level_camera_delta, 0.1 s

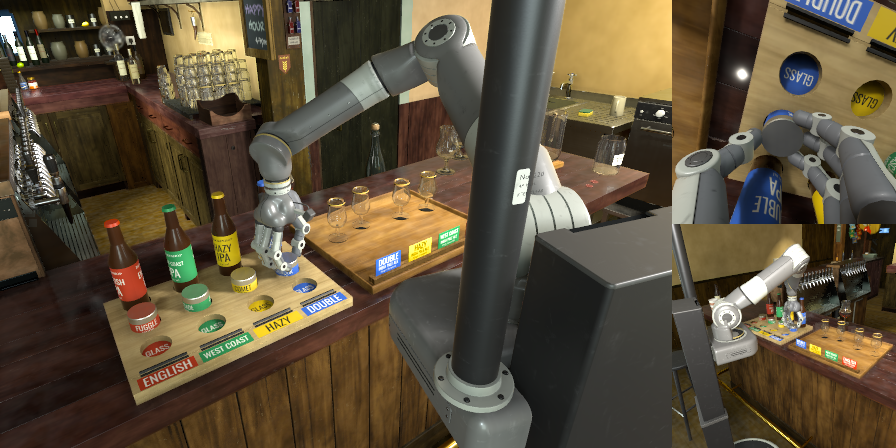R -147 557 919, -1 100 0, -65 0 -76, 51, tips 0 -40 175, 30 20 177, 0 34 177, -30 17 177. Base. Camera 622, -2 46 89, 100 4 0

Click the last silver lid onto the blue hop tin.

R500519500499500499485t500527493i500488496m500487498r500488496 B500500500
